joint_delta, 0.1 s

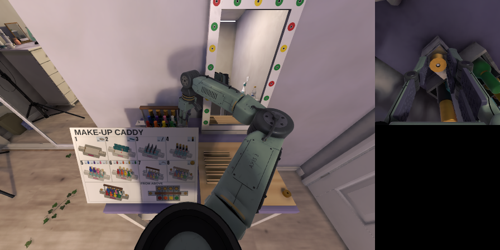R joints 47 98 -87 90 103 -89 -3, 778 18 71, 0 11 -99, -74 67 8, 30. Torso joints 601. Base. Camera 238 1 554, 72 0 -70, 1 -100 0

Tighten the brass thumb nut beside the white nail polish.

R501500500501499501501500 B500500500
